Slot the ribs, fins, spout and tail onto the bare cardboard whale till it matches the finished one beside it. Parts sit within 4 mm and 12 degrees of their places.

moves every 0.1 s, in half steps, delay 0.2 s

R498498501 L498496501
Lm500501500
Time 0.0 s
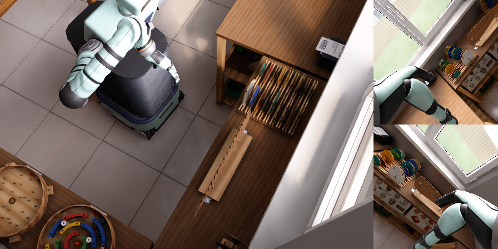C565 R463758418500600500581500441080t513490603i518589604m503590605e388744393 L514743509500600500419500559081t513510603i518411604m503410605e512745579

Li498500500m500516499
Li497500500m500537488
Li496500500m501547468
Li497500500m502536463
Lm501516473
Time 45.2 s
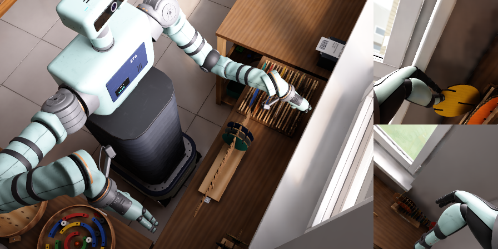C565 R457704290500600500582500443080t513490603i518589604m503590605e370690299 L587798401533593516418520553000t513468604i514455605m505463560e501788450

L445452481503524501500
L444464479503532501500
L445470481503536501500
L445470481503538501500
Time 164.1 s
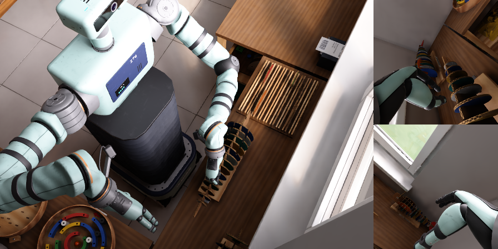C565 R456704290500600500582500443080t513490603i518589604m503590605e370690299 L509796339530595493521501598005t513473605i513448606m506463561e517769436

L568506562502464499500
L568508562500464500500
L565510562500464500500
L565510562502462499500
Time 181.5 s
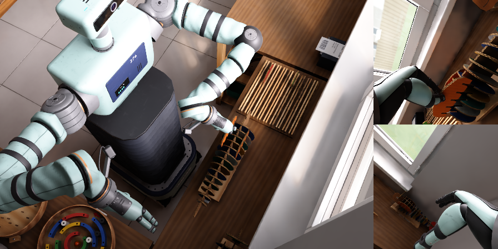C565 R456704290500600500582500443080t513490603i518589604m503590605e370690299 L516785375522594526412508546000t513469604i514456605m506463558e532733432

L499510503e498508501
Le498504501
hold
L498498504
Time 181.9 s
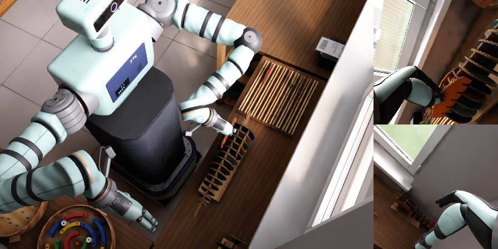C565 R456703290500600500582500443080t513490603i518589604m503590605e370690299 L516788375522594526412508546000t513469604i514456605m506463558e531734432

hold
L499498503498502501500
L499502503498504501500e503500505
L498510504498504501500e501498502
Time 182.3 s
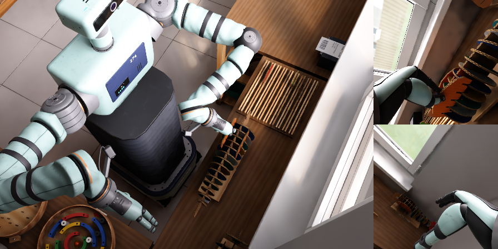C565 R456704290500600500582500443080t513490603i518589604m503590605e370690299 L515788375522594525412508547000t513469604i514456605m506463558e531735433

L498516504e499504498
L499518503
L499518503
L500516504
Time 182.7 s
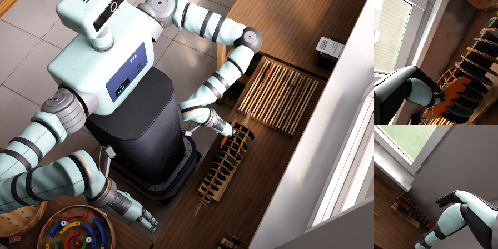C565 R456704290500600500582500443080t513490603i518589604m503590605e370690299 L515792375522594524413508548000t513469604i514456605m506463558e531735433

L500516504
L499518503
L498518504
L499510503
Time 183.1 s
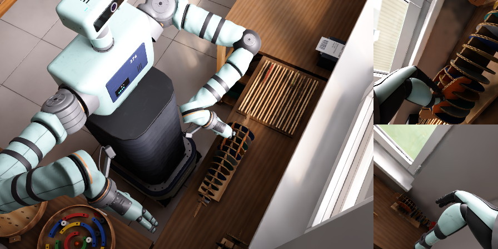C565 R456704290500600500582500443080t513490603i518589604m503590605e370690299 L515796375522594524413508548000t513469604i514456605m506463558e531739433

L499502503
hold
hold
Lt501497499i500503499
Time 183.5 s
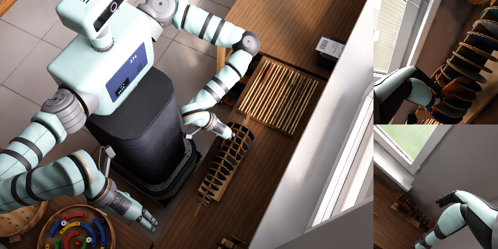C565 R456704290500600500582500443080t513490603i518589604m503590605e370690299 L515798376522594524413508548000t513468604i514456605m506463558e531740433

L501500502t500499500i500501500
L499498503t500501500i500499500
L500494504t500501500i500499500
L500482504t500502500i500498500
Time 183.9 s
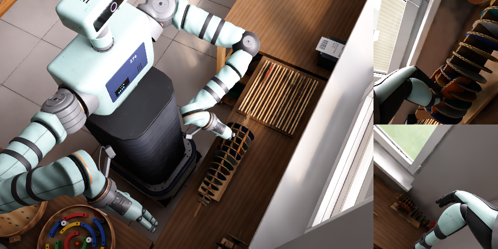C565 R456704290500600500582500443080t513490603i518589604m503590605e370690299 L515798376522594524413508548000t512469604i514455606m506463558e531740433

L500466504t500503500i499497500
L508448509t500504500i499496500
L518438520t500502500i499495500m500500502
L544462544
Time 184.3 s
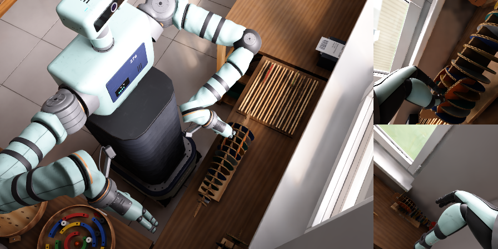C565 R456704290500600500582500443080t513490603i518589604m503590605e370690299 L516791376522594524413508548002t512472604i513452606m506463558e532735434

L567492565501500502500m500501503e523514600
L578508575m500500502
L579512577501500502500
L577516573501500502500m499500501
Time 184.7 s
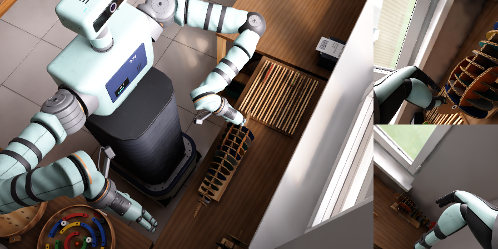C565 R456704290500600500582500443080t513490603i518589604m503590605e370690299 L529788388521595524413507548004t512473604i513449606m506464561e536734453

L574518573501500502500
L573520571501500502500
L575522570501500502500
L576524572501500502500
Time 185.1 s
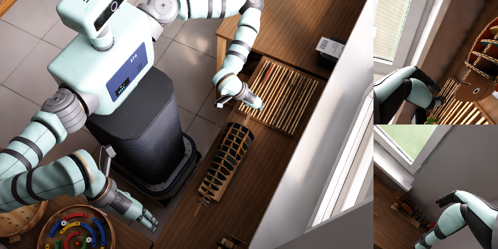C565 R456703290500600500582500443080t513490603i518589604m503590605e370690299 L546792404519595525413505548004t512473604i513448606m505464562e535733476

L576526572501500502500
L573524571501500502500
L573524571501500502500e484480544
L575524570501500502500
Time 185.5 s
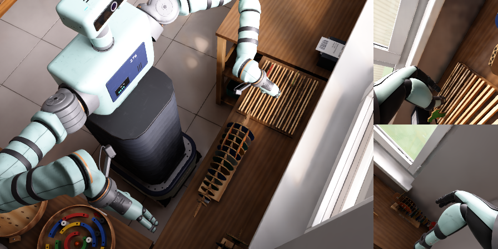C565 R457703290500600500582500443080t513490603i518589604m503590605e370690299 L562798420517595526413503548004t512473604i513448606m505464562e531730490

L575524570502500503500
L571524567
L565524562
L549526548
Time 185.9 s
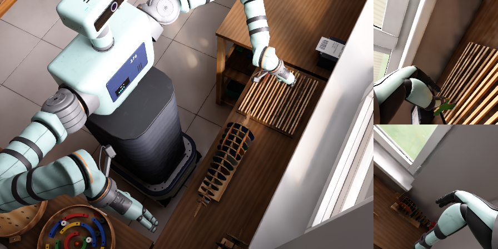C565 R457703290500600500582500443080t513490603i518589604m503590605e370690299 L579805436515595528413500549004t512473604i513448606m505464562e528728497

L531524533500502500500
L514514517
hold
hold
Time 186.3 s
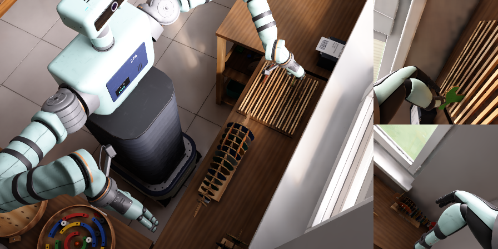C565 R457703290500600500582500443080t513490603i518589604m503590605e370690299 L587810443515595527413500549004t512473604i513448606m505464562e527729498

hold
L495508496498498501500t501497500i501504500
L496520493t501495500i501506500
L498518497i501506500
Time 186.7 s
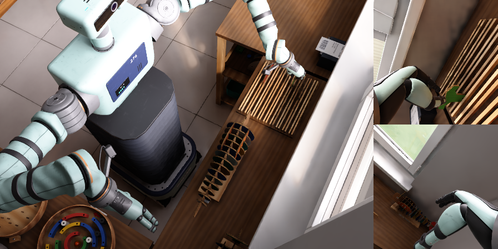C565 R457703290500600500582500443080t513490603i518589604m503590605e370690299 L587811443515595527413500549004t512472604i513449606m505464562e527730498

L498512501499500498500t500495500i501506499
L499504503t500496500i501505499
L499496503t500499499i500503499
L498482501t500497499i500504499m501500499
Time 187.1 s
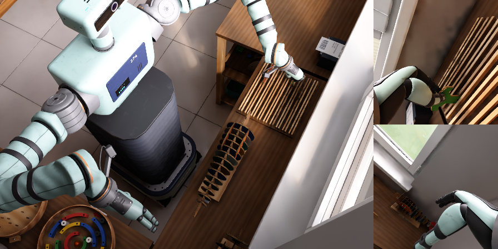C565 R457703290500600500582500443080t513490603i518589604m503590605e370690299 L587814443515595527413500549000t513468605i514455606m505464562e527732497

L497466499t500496498i500505498m501500498
L495444499t501495499i501505499
L490428494m500500498
L476432482500506500500e497458506
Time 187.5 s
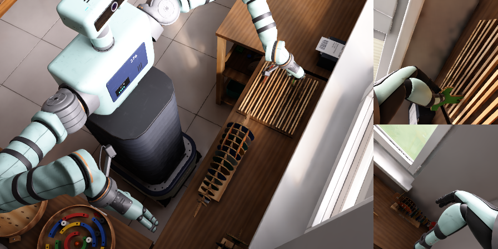C565 R457703290500600500582500443080t513490603i518589604m503590605e370690299 L586808442515595526413501549000t513468604i514455606m506464560e527728498

L460444470500516500500
L455458466498526501500
L456470468497532499500
L457474469497534499500
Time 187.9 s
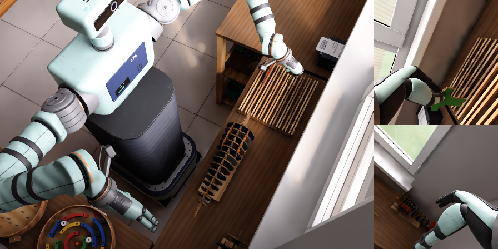C565 R457703290500600500582500443080t513490603i518589604m503590605e370690299 L579796437518595524419501558000t513469605i514456606m505464559e525721501

L457476469497536499500
L459476468497536499500
L458476467497536499500
L457474469499536498500
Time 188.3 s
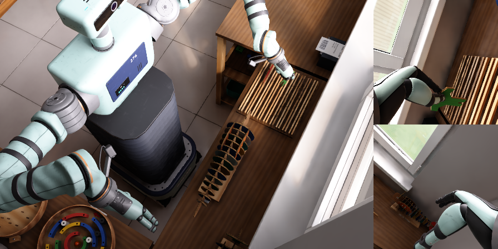C565 R457703290500600500582500443080t513490603i518589604m503590605e370690299 L571791429525595517437503578000t513469605i514456606m505464559e523718504

L457474469499536498500
L457476469498536501500
L459476468498536501500
L459476468497536499500
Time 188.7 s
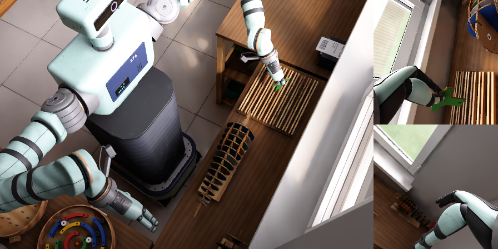C565 R457703290500600500582500443080t513490603i518589604m503590605e370690299 L562786422529595508461504592000t513469605i514456606m505464559e522715505

L459476468497534499500
L457476469497534499500
L457476469497536499500
L458476471497536499500
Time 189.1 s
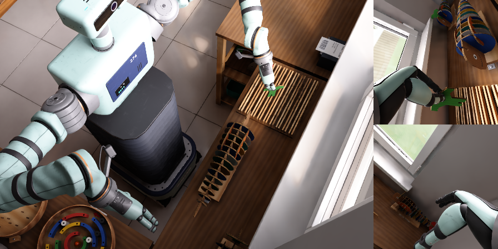C565 R457703290500600500582500443080t513490603i518589604m503590605e370690299 L553781414531595499486506599000t513469605i514456606m505464559e522713504

L460476470497536499500
L459476468497536499500
L459476468497536499500
L459476468497536499500
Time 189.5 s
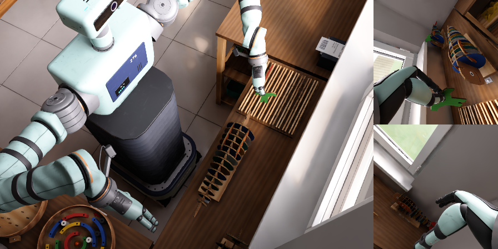C565 R457703290500600500582500443080t513490603i518589604m503590605e370690299 L544776407530595489514507599000t513469605i514456606m505464559e523711502

L459476468499536498500
L460480470499534498500
L462484471498530501500
L466500473498516501500e515504470
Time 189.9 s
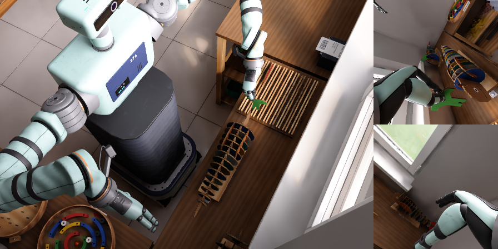C565 R457703290500600500582500443080t513490603i518589604m503590605e370690299 L535771399527594480540508591000t513469605i514456606m505464559e526712498

L472514479
L482512489500502500500
hold
hold
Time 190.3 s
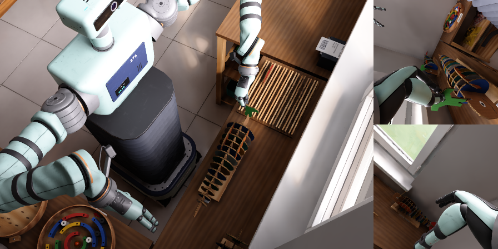C565 R457704290500600500582500443080t513490603i518589604m503590605e370690299 L530773394525594478547509588000t513469605i514456606m505464559e528713494

hold
hold
L498502501499496505500
L498508501498492508500
L498520501499494505500
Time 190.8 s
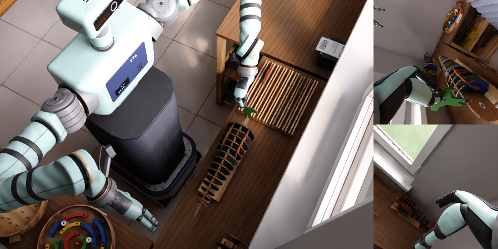C565 R457703290500600500582500443080t513490603i518589604m503590605e370690299 L530774394524594477546510588000t513469605i514456606m505464559e528713494

L498532501499498503500
L498532501
L498528504
L497530502
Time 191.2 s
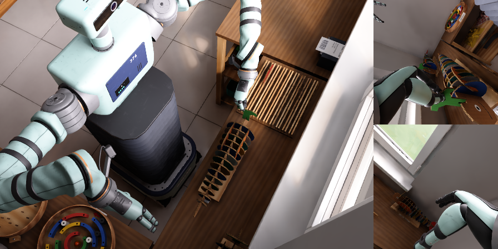C565 R457703290500600500582500443080t513490603i518589604m503590605e370690299 L530780394522595477543512590000t513469605i514456606m505464559e529716493

L498528501
L498516501
hold
hold
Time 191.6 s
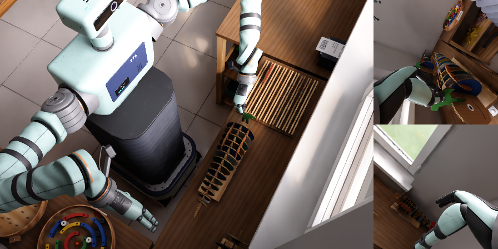C565 R457703290500600500582500443080t513490603i518589604m503590605e370690299 L530786394522595477543512590000t513469605i514456606m505464559e530719492

hold
L498500501t501496499i500502499m500500499
Lt500499500i500501500
L498498501t500501500i500499500m500500501
L500494500t500501500m500500501
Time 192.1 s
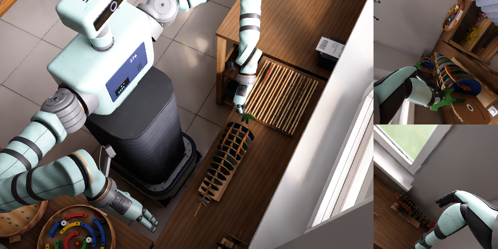C565 R457703290500600500582500443080t513490603i518589604m503590605e370690299 L529786394522595477543512590000t513469605i514456606m505464559e530719492

L500482500t500502500i500497501
L500470504t500502500i499496501
L506464518502502499500t501505499i499488500
L513468530504506500500t500504499i499492499m500500501
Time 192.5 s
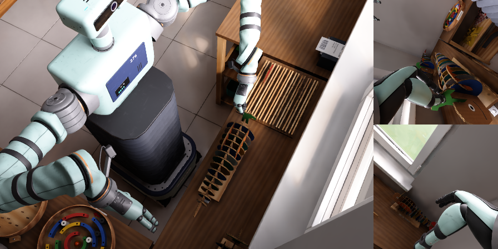C565 R457704290500600500582500443080t513490603i518589604m503590605e370690299 L530783394522595477543512590000t512471605i514454606m505464560e530718493

L517488534510516501500t500501500i499495499m500500502
L520510535516526504500t500499500
L519522533521532504500m500500502
L519524533521532504500i500501500
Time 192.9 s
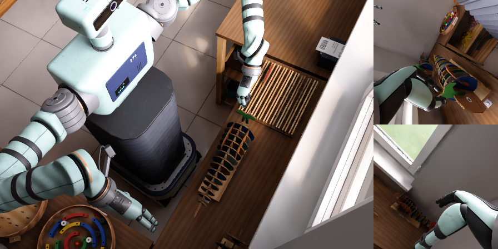C565 R456703290500600500582500443080t513490603i518589604m503590605e370690299 L533781401518597482553505585006t513474605i513447605m505464561e528716495

L517524534521532504500
L517522534521532504500
L515522533520530502500
L516524532522530501500
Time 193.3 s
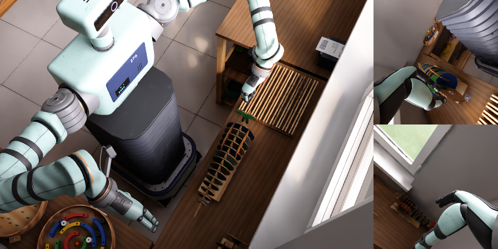C565 R457704290500600500582500443080t513490603i518589604m503590605e370690299 L537786409512599494572496569005t513473605i513448606m505464562e530719492

L517524534523532503500
L517524534523532503500e515506461
L516524532522530501500
L516522532520530502500
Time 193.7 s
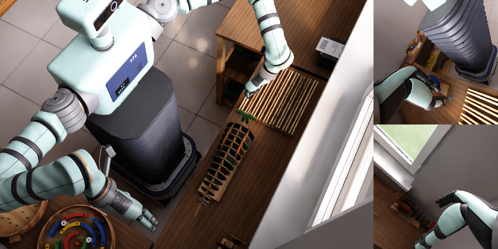C565 R457703290500600500582500443080t513490603i518589604m503590605e370690299 L541792417509599507587489548005t513473605i513448605m505464562e533721485

L517522534520530502500
L516524532523532503500
L516524532523532503500
L516524532522530501500
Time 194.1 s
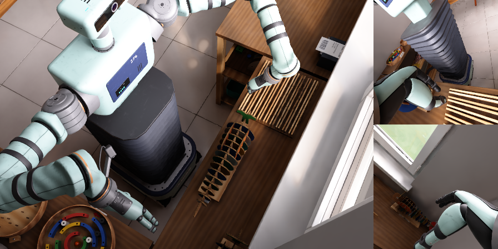C565 R457703290500600500582500443080t513490603i518589604m503590605e370691299 L545798424509598520596486524005t513473605i513448605m505464562e535724478

L515524533522532501500
L516524535520532502500
L516524535520530502500
L515524533520530502500
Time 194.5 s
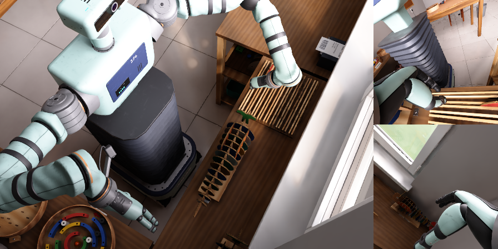C565 R457703290500600500582500443080t513490603i518589604m503590605e370691299 L549804432513594532599487498005t513473605i513448605m505464562e536728471

L516524532522532501500
L516526532522532501500
L515526533521532504500
L514524536520532502500
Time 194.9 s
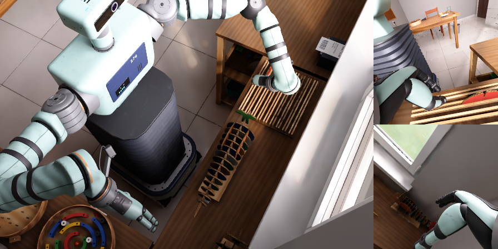C565 R457703290500600500582500443080t513490603i518589604m503590605e370691299 L553810439520588543596491473005t513473605i513448605m505464562e537732465

L515528538517528502500
L517534537515522503500
L513540530510514501500
L509540520
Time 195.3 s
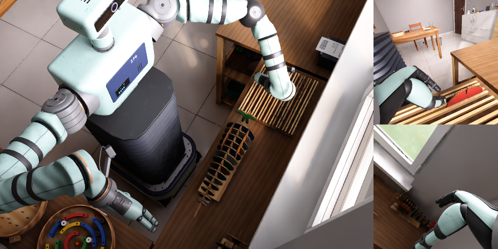C565 R456703290500600500582500443080t513490603i518589604m503590605e370691299 L557817447527583549588499453005t513473605i513448605m505464562e536739462

L504524511
hold
L498498501
hold
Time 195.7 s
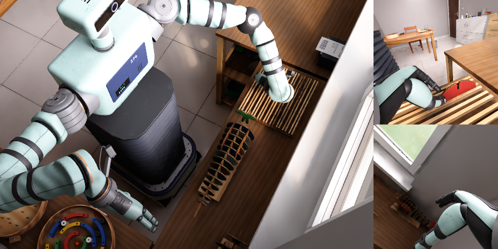C565 R457703290500600500582500443080t513490603i518589604m503590605e370691299 L559823450528582550587500451005t513473605i513448605m505464562e535743461

L499500503t500497500i500503500
L501510509t500495500i501505500
L503520512499502498500t500495500i501506500
L504520514t500495500i501506500
L505516513t500495500i501506500
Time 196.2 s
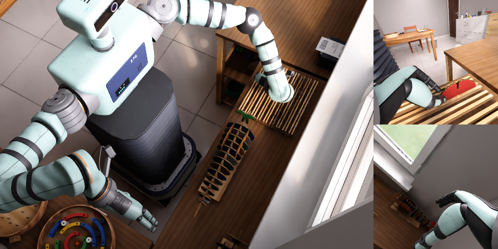C565 R457703290500600500582500443080t513490603i518589604m503590605e370691299 L559825451528582550587500451000t513470605i513451606m505464562e534745462

L502508508500500500500t500499499i500504499
L499498503t500497498i501505498m500500499
L498482501i500503498m500500498
L498466501i500501499m500500497
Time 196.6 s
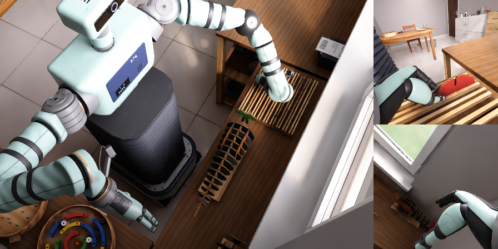C565 R457703290500600500582500443080t513490603i518589604m503590605e370691299 L560828453529582550587500451000t513469605i514456606m505464562e534747462

L496444498
L491426489e513442506
L477422465
L463426440498500501500
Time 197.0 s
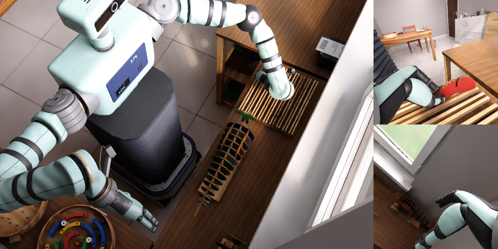C565 R457703290500600500582500443080t513490603i518589604m503590605e370690299 L560819452529582549587499450000t513470604i514457605m506464560e536738465

L455430429490506499500
L452434428479514496500
L450438429474518494500
L452438428474520494500
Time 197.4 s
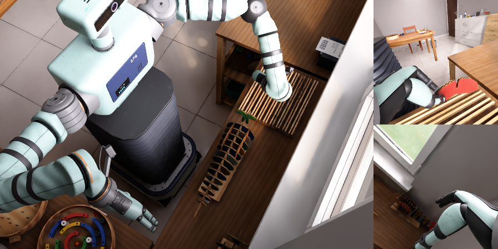C565 R457704290500600500582500443080t513490603i518589604m503590605e370690299 L552803439532584543585495447000t513470604i514457605m506464559e537726463

L451438427474520494500
L450438425472520495500
L453438426472520495500
L453438426472520495500
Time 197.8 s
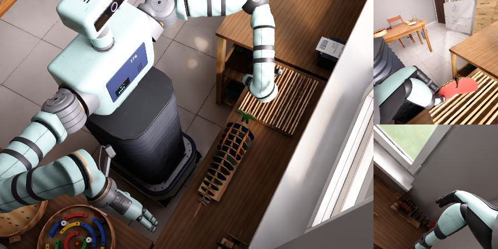C565 R456703290500600500582500443080t513490603i518589604m503590605e370690299 L542791422542589520575479437000t513470604i514457605m506464559e537718461

L451442427472520495500
L450448425472520495500
L449454423472520495500
L449464423470522496500
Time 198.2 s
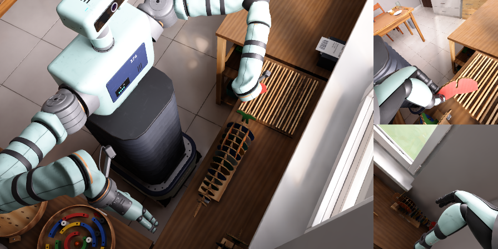C565 R457704290500600500582500443080t513490603i518589604m503590605e370690299 L532778404547588494563462432000t513470604i514457605m506464559e537712456

L451478422469522495500
L451494422469522495500
L451512422469522495500
L451526422468522493500t502494499m500500499
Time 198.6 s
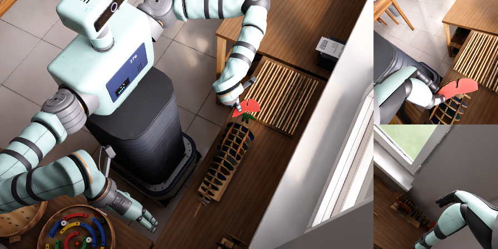C565 R456704290500600500582500443080t513490603i518589604m503590605e370690299 L521772385548582468550445433000t513470604i514457605m506464559e536714447

L451532422468522493500
L451532422469522495500
L451532422469522495500
L452532421468522493500
